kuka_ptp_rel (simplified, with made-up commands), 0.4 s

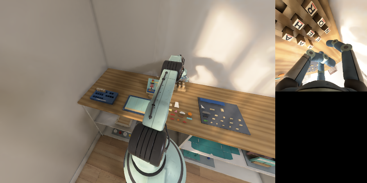R joints 98 71 43 -27 54 74, -224 -738 94, -47 -19 -86, -80 -33 50, 36, tips 0 28 102, 21 12 147, -22 13 147. Torso joints 314. Base. Head -73 46. Camera -8 133 728, 20 -67 -72, -96 -28 0

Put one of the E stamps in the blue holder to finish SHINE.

PTP_REL {A1 -0.21, A2 3.51, A3 -0.89, A4 -0.91, A5 -2.54, A6 1.96}
GRIP(36.2)
